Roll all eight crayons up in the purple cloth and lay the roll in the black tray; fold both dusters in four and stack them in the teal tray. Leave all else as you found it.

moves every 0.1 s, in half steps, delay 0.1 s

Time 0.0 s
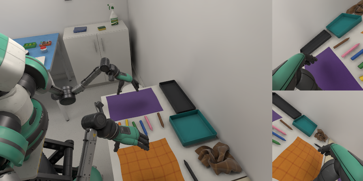C539 R486649349500600500597500522096t515488623i521606624m504606625r487607622l472604602e445632266 L479662452500600500402500478096t515512623i521394624m504394625r487393622l472396602e387663450

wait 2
Li501500500r500511501l500502501
Li502500500m501500500r500542494l502524507
Li502500500m502500500r502563467l506554496
Lm502500500r503551448l507561468
Lr502523457l505538455
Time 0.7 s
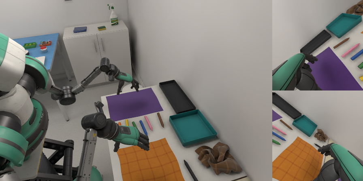C539 R486649349500600500597500522096t515488623i521606624m504606625r487607622l472604602e445632266 L479662452500600500402500478096t515512623i523395624m505394625r487423620l473411608e387663450

Ll501511465
Ll500500486
Li501502501r500499495l500499494
L494504490t500494501i500509501m500506500
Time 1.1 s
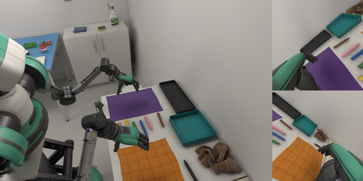C539 R486649349500600500597500522096t515488623i521606624m504606625r487607622l472604602e445632266 L479662452500600500402500478096t515512623i523394624m506394625r490461570l478462563e386663450

L484508473500498500500t500489501i500514501m500512500
L479512461500496500500t500489501i500512500m500512500
L478514458500496500500t500488500i500510500m500512500
L478514458500496500500t500487500i500511500m500512500
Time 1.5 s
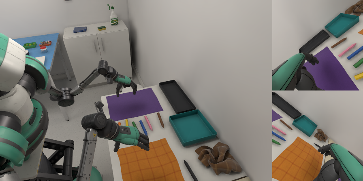C539 R486649349500600500597500522096t515488623i521606624m504606625r487607622l472604602e445632266 L477663448500600500403500477085t515504624i523407626m506403625r490460566l478461560e384665448

L477514460500496500500t500488500i500511500m500512500
L477514460499496502500t500487500i500511500m500512500
L479514461499496502500t500489500i500512500m500512500
L479514461500496500500t500490500i500510500m500512500
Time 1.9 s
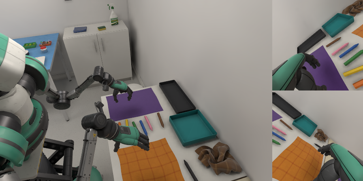C539 R486649349500600500597500522096t515488623i521606624m504606625r487607622l472604602e445632266 L472667438500600500404500473052t515488624i523421626m506419625r490460566l478461560e379668444

L478514458500496500500t500491500m500505500
L478514458500496500500t500498500i500503500m500505500
L477514460500496500500t500497500
L479514461500496500500t500497499i500503499m500503499l501500499
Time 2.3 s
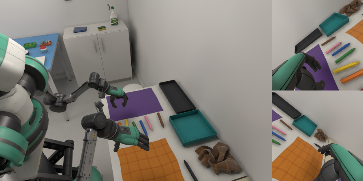C539 R486649349500600500597500522096t515488623i521606624m504606625r487607622l472604602e445632266 L467670429501600500405500470032t515477624i523431626m506429625r490460566l478461560e375670441

L479514459499496502500t501489497i500506498m500505498r500500497l501500498
L478514458501496503500t500498500i500501500m500501500r501500500l501500500
L477514460t500502501i500497501m500499501r500500501
L478514463500496500500l500500501
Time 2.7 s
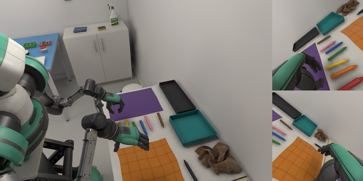C539 R486649349500600500597500522096t515488623i521606624m504606625r487607622l472604602e445632266 L463673422500600500405500468021t516471623i523436624m506434624r490460565l479461559e371671437

L481514465
L485516471500498500500
L490520480
L493522486
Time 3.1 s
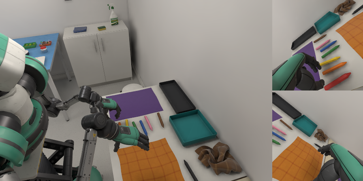C539 R486649349500600500597500522096t515488623i521606624m504606625r487607622l472604602e445632266 L458676414500600500406500465028t515475624i523432626m506432625r490460566l479461560e367672434

L495522491
L496522494
L497522492
L497522492
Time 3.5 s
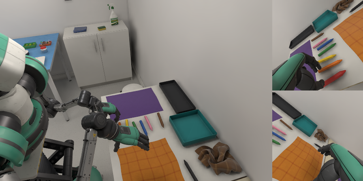C539 R486649349500600500597500522096t515488623i521606624m504606625r487607622l472604602e445632266 L457681411500600500406500465028t515475624i523432626m506432625r490460566l479461560e364672434

L497522492
L497522492
L496522494
L496516494
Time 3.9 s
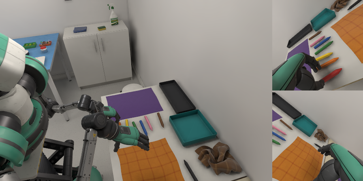C539 R486649349500600500597500522096t515488623i521606624m504606625r487607622l472604602e445632266 L456686409500600500406500465028t515475624i523432626m506432625r490460566l479461560e361672433

hold
hold
L500500500
L500510500
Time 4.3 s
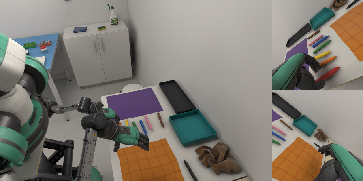C539 R486649349500600500597500522096t515488623i521606624m504606625r487607622l472604602e445632266 L456689408500600500406500465028t515475624i523432626m506432625r490460566l479461560e360672433

L498520499
L498524499
L498522499
L498518499
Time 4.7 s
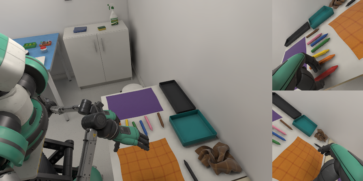C539 R486649349500600500597500522096t515488623i521606624m504606625r487607622l472604602e445632266 L455693408500600500406500465028t515475624i523432626m506432625r490460566l479461560e358672433

L500512500
L499510502
L499508502
L500504500
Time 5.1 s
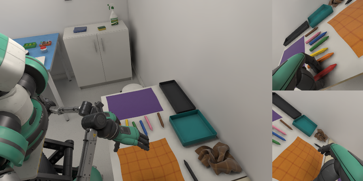C539 R486649349500600500597500522096t515488623i521606624m504606625r487607622l472604602e445632266 L455696408500600500406500465028t515475624i523432626m506432625r490460566l479461560e357671433

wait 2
L500502500
L500498500t500496500i500503500m500503500
Lt500494500i500505500m500505500
Li500506500m500505500
Lt500495500i500506500m500505500
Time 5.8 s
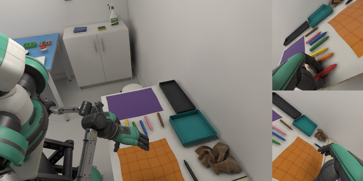C539 R486649349500600500597500522096t515488623i521606624m504606625r487607622l472604602e445632266 L455696408500600500406500465025t515473624i523433626m506434625r490460566l479461560e357671433

Lt500496500i500506500m500505500
Lt500496500i500506500m500505500
Lt500499500i500502500m500501500
Lt500495499i500502499m500502499r500500499l500500499
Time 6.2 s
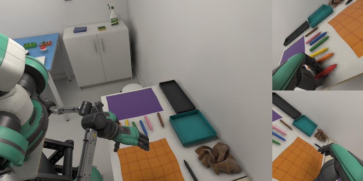C539 R486649349500600500597500522096t515488623i521606624m504606625r487607622l472604602e445632266 L455696408500600500406500465014t515468625i524440626m506440626r490460566l479461560e357671433

Lt501490497i499504498m500503498r500500497l500500498
Lt501487496i499506498m500505498l501500497
Lm500505498r500500497
Li499507498m500506498r500500497l501499497
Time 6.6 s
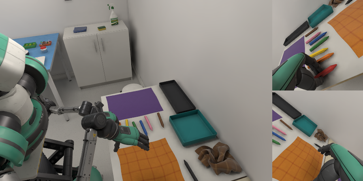C539 R486649349500600500597500522096t515488623i521606624m504606625r487607622l472604602e445632266 L455696408500600500406500465011t515467624i524441626m506440625r490460564l479461558e357671433

Lr500500497
Lr500500497l500500498
Lr500500497l500500498
hold
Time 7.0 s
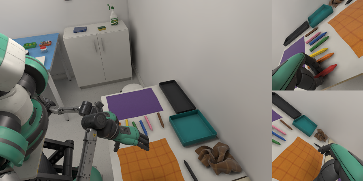C539 R486649349500600500597500522096t515488623i521606624m504606625r487607622l472604602e445632266 L455696408500600500406500465011t515467624i524441626m507441626r490460561l479460555e357671433

L498492499r500499497l500499498
L500484500
L502476505
L501474512t501488496r500499499l500499499
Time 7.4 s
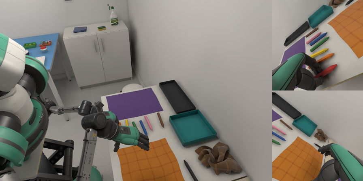C539 R486649349500600500597500522096t515488623i521606624m504606625r487607622l472604602e445632266 L455694408500600500406500465011t515467624i524441626m507441626r490459557l478460552e357671433

L506470520
L510466531
L514468544r499499499e520496523
L519470553e520494527
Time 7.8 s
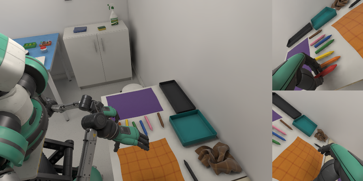C539 R486649349500600500597500522096t515488623i521606624m504606625r487607622l472604602e445632266 L457688412500600500406500465011t515467624i524441626m507441626r490459557l478459551e360671435

L526478561500502500500
L532486568500506500500
L536494574500506500500
L540498579500506500500
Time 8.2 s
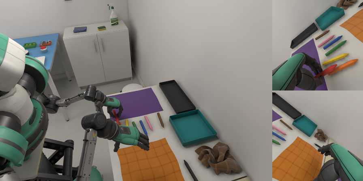C539 R486649349500600500597500522096t515488623i521606624m504606625r487607622l472604602e445632266 L461683423500600500406500466011t515467624i524441626m507441626r490458556l478458551e364670441

L541500581500506500500
L541500581501506498500
L540500579501508498500
L541500577500508500500
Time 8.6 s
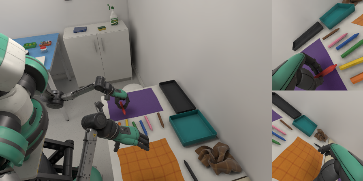C539 R486649349500600500597500522096t515488623i521606624m504606625r487607622l472604602e445632266 L471683443499600500404499471011t515467624i524441626m507441626r490458556l478458551e370667447

L538500573500506500500
L534504565501506498500
L526510548
L520514534
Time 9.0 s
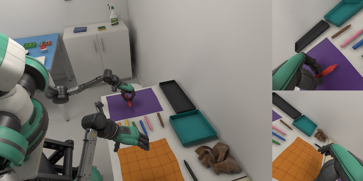C539 R486649349500600500597500522096t515488623i521606624m504606625r487607622l472604602e445632266 L480683459499600500403499477011t515467624i524441626m507441626r490458556l478458551e376663453

L513518524
L510522516t502488497m499506497r500499500
L511522514
L510520511
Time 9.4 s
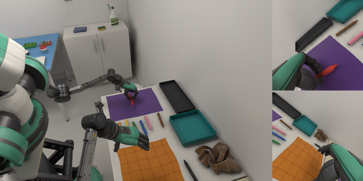C539 R486649349500600500597500522096t515488623i521606624m504606625r487607622l472604602e445632266 L483687464500600500403500477011t515467624i524441626m507441626r490458556l478458551e378663454

L506512507
hold
hold
hold
hold
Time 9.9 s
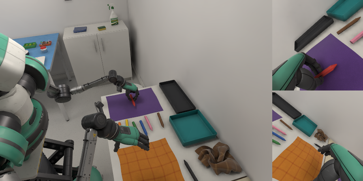C539 R486649349500600500597500522096t515488623i521606624m504606625r487607622l472604602e445632266 L485690467500600500403500477011t516467625i524441626m506441625r490457556l478458551e379663454

L501506498
L500514500
L498518499
L498516499
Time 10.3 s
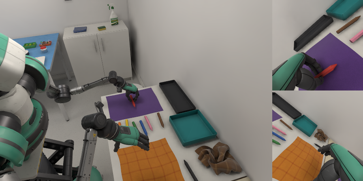C539 R486649349500600500597500522096t515488623i521606624m504606625r487607622l472604602e445632266 L485692467500600500403500477011t516467625i524441626m506441625r490457556l478458551e378663454

L500514500
L500510500
hold
hold
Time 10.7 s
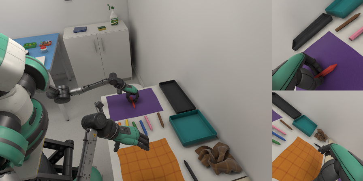C539 R486649349500600500597500522096t515488623i521606624m504606625r487607622l472604602e445632266 L485695466500600500403500477011t516467625i524441626m506441625r490457556l478458551e378663453

L500500500
hold
hold
Lt501490497i499505498m500503498
Lt500497499i500502499m500501499
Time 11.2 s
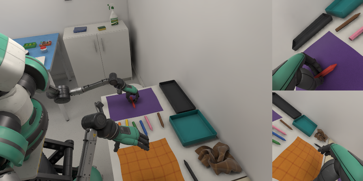C539 R486649349500600500597500522096t515488623i521606624m504606625r487607622l472604602e445632266 L485695466500600500403500477011t516467625i524441626m506441625r490457556l478458551e378663453

Lt500501500i500499500m500499500
Lt500501500i500499500m500499500
Lt500502500i500498500m500498500
Lt500502500i500497500m500498500
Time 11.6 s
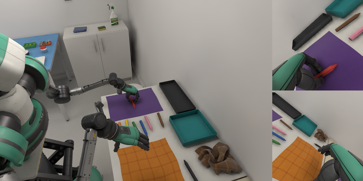C539 R486649349500600500597500522096t515488623i521606624m504606625r487607622l472604602e445632266 L485695466500600500403500477014t515469625i524440626m506440625r490457556l478458551e378663453

Lt500505500i500494500m500495500r500501501l500501501
Lt500503500i500496500m500496500r500502504l500501504
Lt500501500r500501503l500501503
Lr500501507l501502503
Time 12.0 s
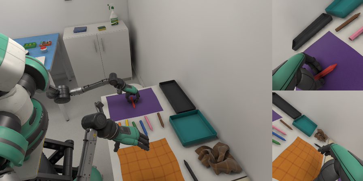C539 R486649349500600500597500522096t515488623i521606624m504606625r487607622l472604602e445632266 L485695466500600500403500477023t515473625i524435626m506435625r490459559l478460554e378663453

Ll501502503
Ll501501503
Lr500500502
Lr500500502l501500502
hold
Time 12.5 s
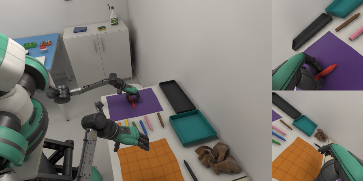C539 R486649349500600500597500522096t515488623i521606624m504606625r487607622l472604602e445632266 L485695466500600500403500477022t515472625i524435626m506435625r490460565l479461558e378663453

L500498500
L500486500l500499501
L500472500
L500464500
L500466500
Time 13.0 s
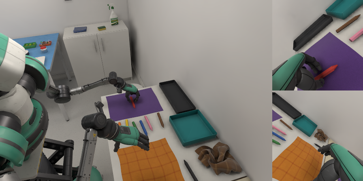C539 R486649349500600500597500522096t515488623i521606624m504606625r487607622l472604602e445632266 L485693466500600500403500477022t515472625i524435626m506435625r490460566l479461559e378663454

L500480500
L500494500
hold
hold
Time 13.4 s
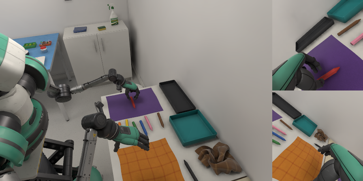C539 R486649349500600500597500522096t515488623i521606624m504606625r487607622l472604602e445632266 L485688466500600500403500477022t515472625i524435626m506435625r490460566l479461560e379662455

L491490476t500502500i500498500m500498501
L483480452t500503500i500497500m500497501
L478478439m500497500
L478482434
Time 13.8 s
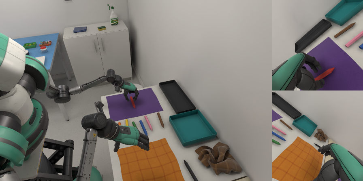C539 R486649349500600500597500522096t515488623i521606624m504606625r487607622l472604602e445632266 L482685460500600500403500477027t515474625i524432626m506433626r490460566l479461560e378663453

L478490425
L476496416
L473502408
L472504405
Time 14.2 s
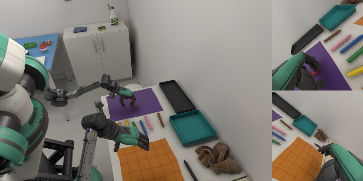C539 R486649349500600500597500522096t515488623i521606624m504606625r487607622l472604602e445632266 L478683445500600500403500477028t515475625i524432626m506432625r490460566l479461560e375666449

L473504403
L475504404
L476508411
L479510424
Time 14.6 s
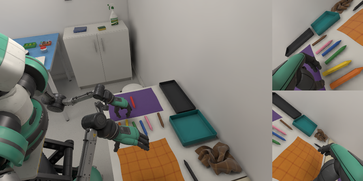C539 R486649349500600500597500522096t515488623i521606624m504606625r487607622l472604602e445632266 L471685421500600500403500477028t515475625i524432626m506432625r490460566l479461560e372670441

L483516441
L490520460
L493524477
L495524487
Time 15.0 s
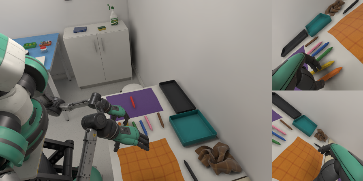C539 R486649349500600500597500522096t515488623i521606624m504606625r487607622l472604602e445632266 L468688410500600501403500477028t515475625i524432626m506432625r490460566l479461560e371672436

L499522493
L499518497
L498514499
L500514500
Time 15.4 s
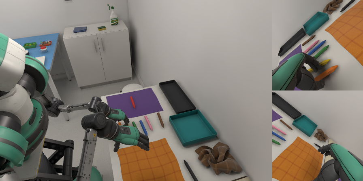C539 R486649349500600500597500522096t515488623i521606624m504606625r487607622l472604602e445632266 L467693409500600500403500477028t515475625i524432626m506432625r490460566l479461560e369672435

L500514500
L500512500
hold
hold
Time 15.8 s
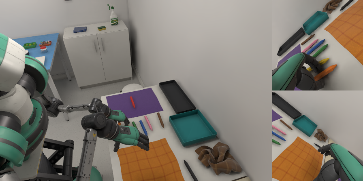C539 R486649349500600500597500522096t515488623i521606624m504606625r487607622l472604602e445632266 L468695409500600500403500477028t515475625i524432626m506432625r490460566l479461560e368672435

hold
L496502500t500497500i500503500m500502501
L492500498t500494499i499503499m500501500r500500499
L494502499t500490498i499505499m500503499r500500497l500500498
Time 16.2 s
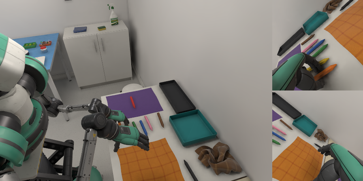C539 R486649349500600500597500522096t515488623i521606624m504606625r487607622l472604602e445632266 L467695409500600501403501477026t515474625i524433626m506433625r490460566l479461560e367672435

Lt501487496i499506498m500504498
L502502501t501490497m500504499r500500497l501500497
L502502501r500500497
L500502500t500501501i500500501m500499501l501499498
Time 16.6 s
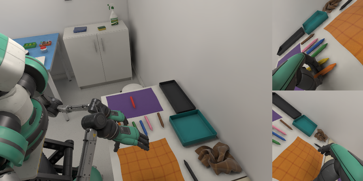C539 R486649349500600500597500522096t515488623i521606624m504606625r487607622l472604602e445632266 L467696408500600500403500477010t516463622i523438624m506437623r490460563l479461557e367672435

Li500501501r500500497l500500498
Li500501500r500499498l500500498
Lt500498500i500502499m500501500r500499498l500499498
Lt500499500i500502500
